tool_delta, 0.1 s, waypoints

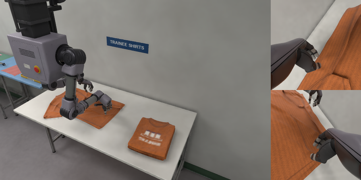R -236 1046 1302, 0 100 0, -12 0 99, 28, tips 15 26 124, 22 68 125, 5 69 125, -13 69 122, -33 69 109. L -441 1036 1612, 0 100 0, -84 0 -54, 21, tips 15 -29 124, 22 -65 125, 5 -65 125, -12 -65 122, -32 -65 110. Base. Camera 1900, 1 53 85, 100 -2 0

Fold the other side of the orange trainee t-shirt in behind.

R494503493499500506502t500498500i500501500m500501500r500500500l500501500 L496516495500500502502t500503500i500498500m500498500r500497500l500497500 B500500500
